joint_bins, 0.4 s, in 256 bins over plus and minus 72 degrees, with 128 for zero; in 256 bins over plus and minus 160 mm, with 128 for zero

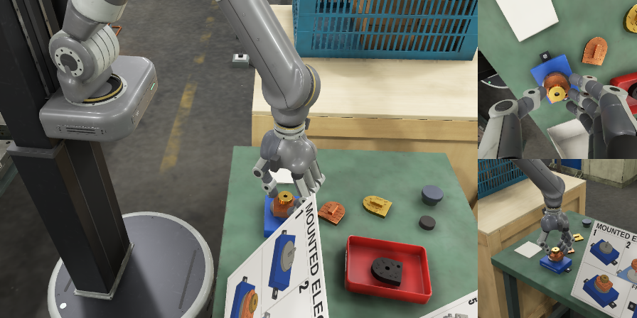R joints 9 29 -12 113 -2 43 -15, 535 -164 907, 2 -1 -100, 92 -39 3, 39, tips 0 -32 176, 30 30 178, 0 30 178, -30 30 178. Torso joints 762. Base. Camera 535 -818 1586, -12 74 -66, 99 14 -2

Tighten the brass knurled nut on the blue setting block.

145 128 147 128 116 128 64 66 128 128 128 128 128 128 128 128 128 128 128 128 128 128 128 128
